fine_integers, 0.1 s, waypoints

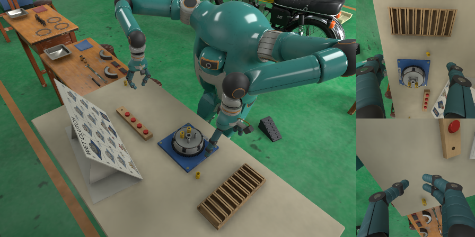R 401 -206 96, 7 -3 -100, 96 -26 7, 28, tips 0 -23 145, 12 22 146, -12 22 147. L 427 348 205, 0 1 -100, 100 0 0, 126, tips 0 76 145, 12 -74 146, -12 -74 147. Base. Camera 882 630 848, -46 -52 -72, -76 65 1
40118,-20567,9575,24432,18678,529,2756,0,-2267,14544,1151,2176,14626,-1152,2222,14681,42697,34757,20473,-22196,-22095,-114,12610,0,7562,14527,1152,-7418,14633,-1151,-7414,14652,0,0,0

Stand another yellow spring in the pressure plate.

40125,-30298,8451,26678,15345,302,2717,0,-2205,14541,1152,2187,14621,-1152,2232,14676,42676,34729,20506,-22188,-22088,-121,12610,0,7587,14464,1152,-7347,14638,-1151,-7225,14673,10,1,2
